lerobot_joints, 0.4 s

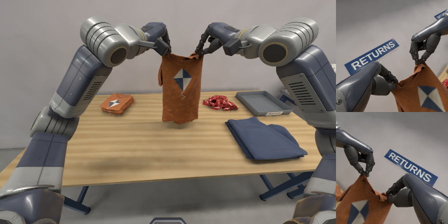R joints 48 95 -47 97 68 -53 26, 582 -121 1290, 65 35 -67, 59 32 74, 0, tips 14 40 125, 25 51 126, 5 53 126, -10 43 56, -22 42 51. L joints 23 93 -45 95 43 -67 36, 582 5 1291, 66 -34 -67, -59 31 -74, 0, tips 14 -42 125, 25 -50 126, 5 -53 125, -10 -43 56, -22 -42 51. Torso joints 517. Base. Head 0 40. Camera 120 -1 1387, 76 0 -65, 0 -100 0
{"right_j1.pos": 48.0, "right_j2.pos": 95.4, "right_j3.pos": -47.2, "right_j4.pos": 96.7, "right_j5.pos": 67.8, "right_j6.pos": -52.6, "right_j7.pos": 25.9, "right_grip.pos": 0, "right_thumb_x.pos": 14.0, "right_thumb_y.pos": 40.5, "right_thumb_z.pos": 125.3, "right_index_x.pos": 24.7, "right_index_y.pos": 50.7, "right_index_z.pos": 125.9, "right_middle_x.pos": 5.4, "right_middle_y.pos": 52.7, "right_middle_z.pos": 125.6, "right_ring_x.pos": -9.9, "right_ring_y.pos": 43.3, "right_ring_z.pos": 56.1, "right_little_x.pos": -21.9, "right_little_y.pos": 41.8, "right_little_z.pos": 50.9, "left_j1.pos": 22.6, "left_j2.pos": 92.8, "left_j3.pos": -44.5, "left_j4.pos": 94.9, "left_j5.pos": 43.0, "left_j6.pos": -66.6, "left_j7.pos": 36.0, "left_grip.pos": 0, "left_thumb_x.pos": 14.2, "left_thumb_y.pos": -41.8, "left_thumb_z.pos": 124.7, "left_index_x.pos": 25.0, "left_index_y.pos": -49.9, "left_index_z.pos": 125.6, "left_middle_x.pos": 5.3, "left_middle_y.pos": -52.7, "left_middle_z.pos": 124.5, "left_ring_x.pos": -10.0, "left_ring_y.pos": -42.9, "left_ring_z.pos": 55.6, "left_little_x.pos": -21.8, "left_little_y.pos": -41.6, "left_little_z.pos": 50.9, "t1.pos": 516.5, "forward.pos": 0.0, "left.pos": 0.0, "turn_left.pos": 0.0, "pan.pos": -0.1, "tilt.pos": 40.1}

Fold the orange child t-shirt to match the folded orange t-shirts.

{"right_j1.pos": 47.2, "right_j2.pos": 95.3, "right_j3.pos": -47.6, "right_j4.pos": 95.1, "right_j5.pos": 67.8, "right_j6.pos": -52.0, "right_j7.pos": 24.8, "right_grip.pos": 0, "right_thumb_x.pos": 21.2, "right_thumb_y.pos": 83.6, "right_thumb_z.pos": 99.8, "right_index_x.pos": 17.1, "right_index_y.pos": 29.0, "right_index_z.pos": 115.4, "right_middle_x.pos": 4.0, "right_middle_y.pos": 32.3, "right_middle_z.pos": 113.6, "right_ring_x.pos": -10.0, "right_ring_y.pos": 43.5, "right_ring_z.pos": 56.0, "right_little_x.pos": -21.5, "right_little_y.pos": 41.8, "right_little_z.pos": 50.9, "left_j1.pos": 22.3, "left_j2.pos": 92.7, "left_j3.pos": -44.6, "left_j4.pos": 93.5, "left_j5.pos": 43.0, "left_j6.pos": -65.5, "left_j7.pos": 35.0, "left_grip.pos": 0, "left_thumb_x.pos": 21.2, "left_thumb_y.pos": -82.9, "left_thumb_z.pos": 100.0, "left_index_x.pos": 16.8, "left_index_y.pos": -28.7, "left_index_z.pos": 114.9, "left_middle_x.pos": 4.8, "left_middle_y.pos": -34.4, "left_middle_z.pos": 113.8, "left_ring_x.pos": -10.3, "left_ring_y.pos": -42.6, "left_ring_z.pos": 55.7, "left_little_x.pos": -21.1, "left_little_y.pos": -40.7, "left_little_z.pos": 51.7, "t1.pos": 516.6, "forward.pos": 0.0, "left.pos": 0.0, "turn_left.pos": 0.0, "pan.pos": -0.1, "tilt.pos": 40.2}
